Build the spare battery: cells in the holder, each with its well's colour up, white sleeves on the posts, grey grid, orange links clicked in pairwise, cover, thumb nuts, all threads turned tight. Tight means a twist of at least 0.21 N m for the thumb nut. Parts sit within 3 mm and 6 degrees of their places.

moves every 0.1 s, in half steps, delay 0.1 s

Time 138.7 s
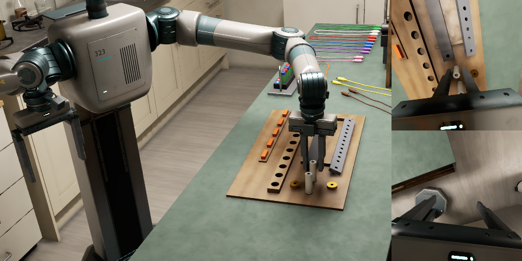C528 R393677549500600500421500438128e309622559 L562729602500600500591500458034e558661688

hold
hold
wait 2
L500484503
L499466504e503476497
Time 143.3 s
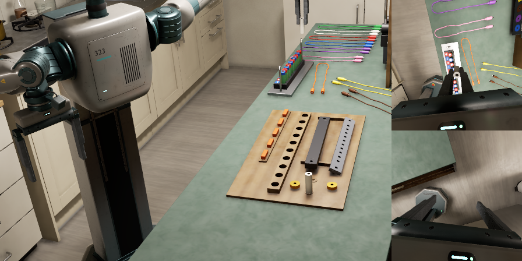C528 R393677550500600500421500438128e310622559 L591686816500600499591500458018e507634818

L511526613
L509538583
L505542552
L502538527
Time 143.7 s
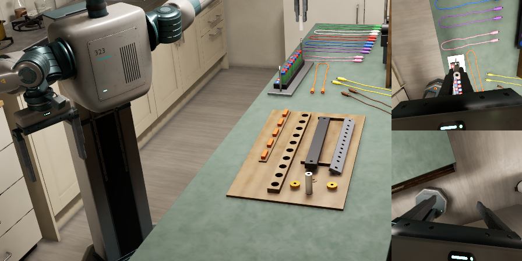C528 R393677550500600500421500438128e310622559 L593691833500600499591500458018e511634816

L500526511
L499514504
L499506501
hold
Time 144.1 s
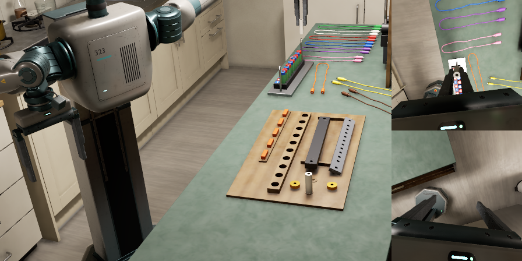C528 R393677550500600500421500438128e310622559 L593695835500600500591500458018e511636816

L497500500
hold
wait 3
L496496499
L494496497
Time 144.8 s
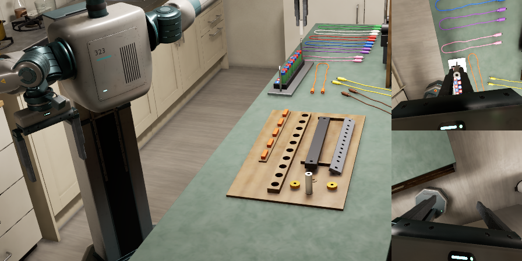C528 R393677550500600500421500438128e310622559 L593696835500600500591500458018e511636816

hold
hold
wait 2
L494502494
L491508492
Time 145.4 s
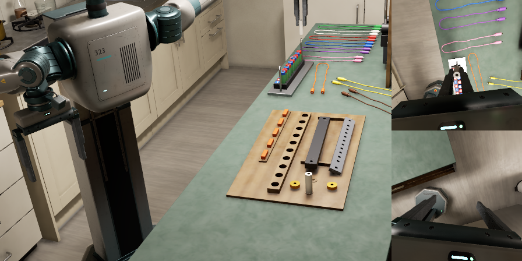C528 R393677550500600500421500438128e310622559 L593696835500600500591500458018e511636816

L491512489
L493514490
L493514493
L494512497
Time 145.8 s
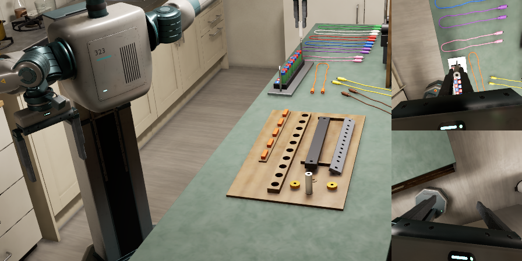C528 R393677550500600500421500438128e310622559 L592697834500600500591500458018e509637817

L496510499
L497508500
L497508500
L497508500
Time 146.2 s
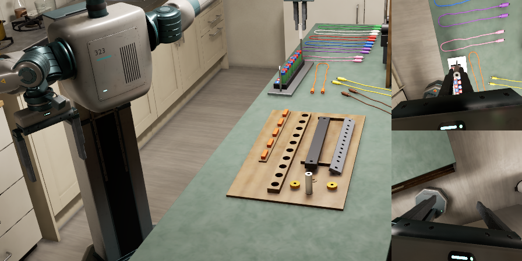C528 R393677550500600500421500438128e310622559 L592700833500600500591500458018e509638817

L497514500
L497522500
L497528500
L497528500e503520500
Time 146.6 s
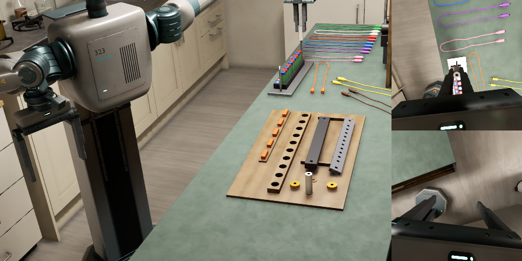C528 R393677550500600500421500438128e310622559 L592702833500600500591500458018e508638818

L496520499e500514500
hold
hold
hold
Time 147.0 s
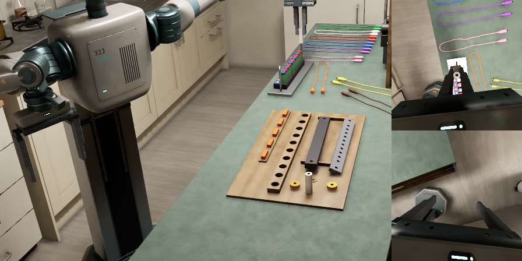C528 R393677549500600500421500438128e310622559 L592705833501600500591499458018e509640818

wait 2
L496504499
L494502497
L493500496
hold
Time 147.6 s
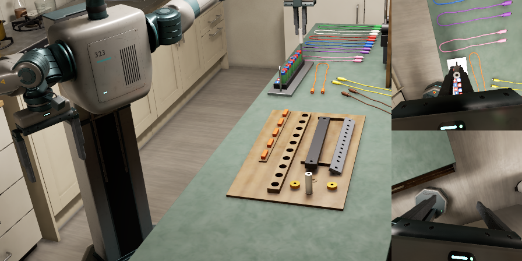C528 R393677549500600500421500438128e310623559 L592705833501600501591499458018e508640818

hold
hold
L494504497
L496506499
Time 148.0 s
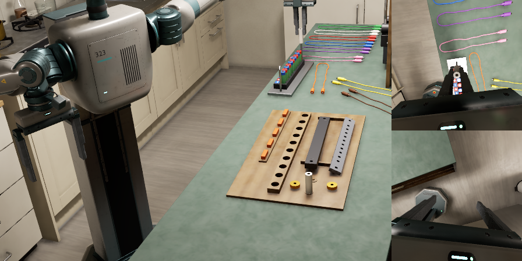C528 R394677550500600500421500438128e310623559 L592705833501600501591499458018e508640818

L496506499
hold
hold
hold
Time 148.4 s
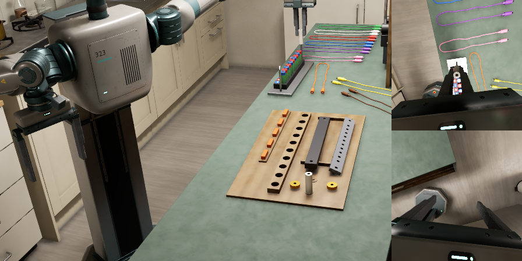C528 R393677550500600500421500438128e310623559 L592706833501600500591500458018e508640818

hold
hold
L494516497
L494536497
L496560499
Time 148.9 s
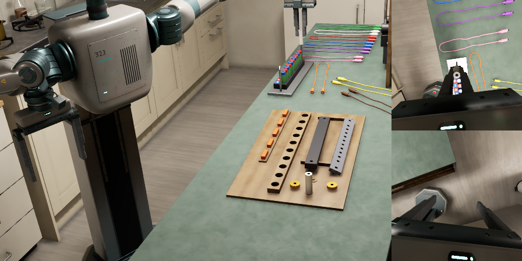C528 R393677550500600500421500438128e310622559 L592707833500600500591500458018e508640818

L496574499
L496582499e506532500
L494582497e504536498
L494570497
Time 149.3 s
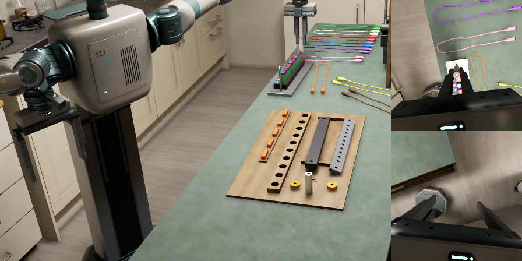C528 R393677550500600500421500438128e310622559 L592716833500600500591500458018e509644818

L494554497
L494532497
hold
hold
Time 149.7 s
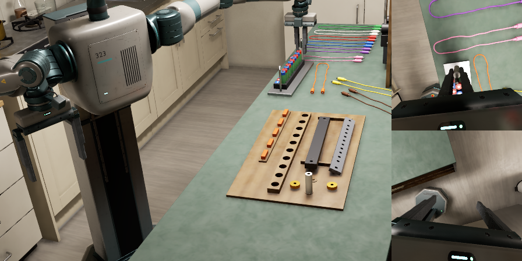C528 R393677550500600500421500438128e310623559 L592727833500600500591500458018e509648817

hold
hold
L496498499500502500516
hold
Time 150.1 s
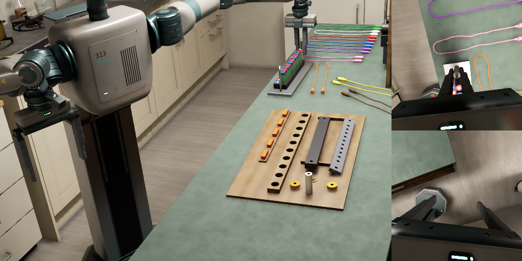C528 R393677550500600500421500438128e310623559 L592728833500600500591500458018e509648817

hold
L497498500500500500500
L499496501
L497482500
